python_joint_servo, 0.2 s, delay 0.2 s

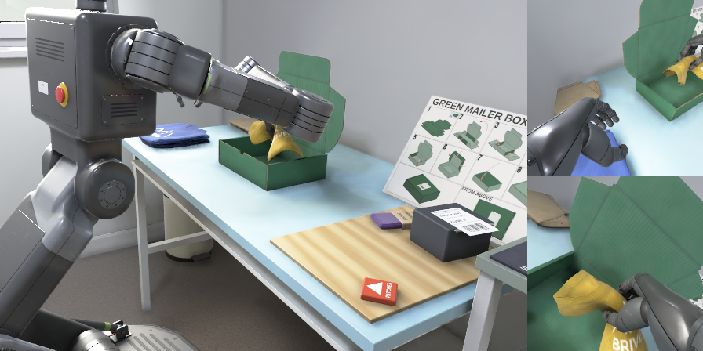R joints 70 29 -75 109 28 -90 76, 524 -73 893, 13 -1 -99, 99 -7 13, 13, tips 21 32 126, 21 60 126, 4 59 126, -13 59 121, -28 61 109. L joints 38 60 -22 96 90 -69 5, 492 311 918, -14 -41 -90, -95 33 0, 42, tips 15 -18 124, 21 -75 125, 4 -75 125, -12 -76 122, -28 -77 109. Torso joints 262. Base. Camera -470 -1013 1253, 67 66 -34, 71 -70 4
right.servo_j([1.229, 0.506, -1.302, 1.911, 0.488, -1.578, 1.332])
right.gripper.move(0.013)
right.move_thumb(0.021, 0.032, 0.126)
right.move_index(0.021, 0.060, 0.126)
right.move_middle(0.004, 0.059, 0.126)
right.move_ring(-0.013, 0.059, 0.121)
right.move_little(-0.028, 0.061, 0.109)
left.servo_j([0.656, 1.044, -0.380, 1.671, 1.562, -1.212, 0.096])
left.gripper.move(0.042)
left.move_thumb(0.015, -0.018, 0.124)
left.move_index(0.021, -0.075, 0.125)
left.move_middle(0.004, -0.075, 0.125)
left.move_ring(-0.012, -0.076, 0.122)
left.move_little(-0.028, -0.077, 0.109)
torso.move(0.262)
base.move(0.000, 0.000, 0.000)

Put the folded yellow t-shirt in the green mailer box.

right.servo_j([1.186, 0.369, -1.354, 1.658, 0.502, -1.446, 1.297])
right.gripper.move(0.000)
right.move_thumb(0.021, 0.035, 0.125)
right.move_index(0.021, 0.058, 0.125)
right.move_middle(0.004, 0.058, 0.125)
left.servo_j([0.658, 1.046, -0.379, 1.677, 1.562, -1.213, 0.101])
left.move_ring(-0.012, -0.075, 0.122)
left.move_little(-0.028, -0.078, 0.109)
torso.move(0.261)
